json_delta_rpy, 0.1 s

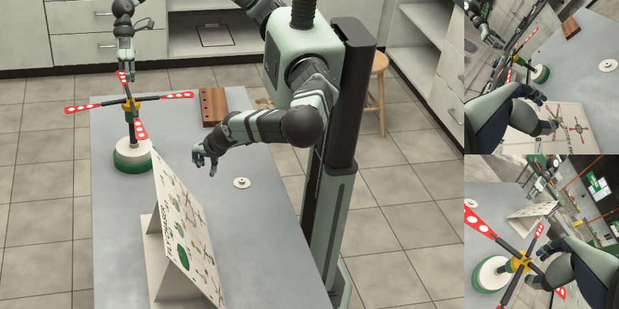R 523 -200 317, 2 1 -100, 7 100 2, 38, tips 12 14 104, 20 65 105, 6 64 105, -8 33 55. L 346 172 217, 1 1 -100, -44 90 1, 39, tips 13 -14 104, 20 -66 105, 5 -66 105, -8 -34 55. Base. Camera 588 1469 1292, -19 -77 -61, -98 21 4

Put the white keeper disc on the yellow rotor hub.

{"right": {"position": {"x": -9.4, "y": -17.7, "z": 2.4}, "rotation": {"roll": -0.2, "pitch": 0.2, "yaw": -5.3}, "grip": 0.48}, "left": {"position": {"x": -12.0, "y": -14.5, "z": -13.2}, "rotation": {"roll": 0.1, "pitch": -0.1, "yaw": -4.7}, "grip": 0.50}}
